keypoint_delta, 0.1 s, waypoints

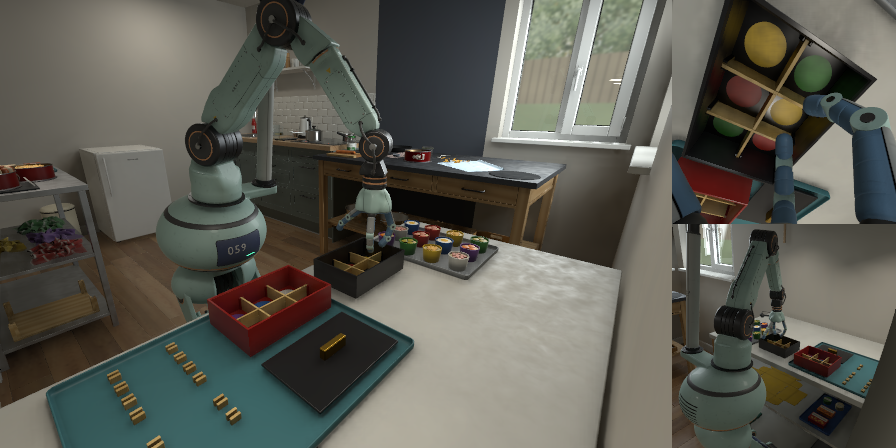R 95 327 791, 0 100 0, 74 0 -67, 95, tips 0 -111 126, 24 14 146, -24 14 146. Base. Camera 1194, 0 33 94, 100 0 0

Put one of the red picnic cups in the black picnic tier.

R500467500492499506506499494t500500500i506504500m494504500 B500500500
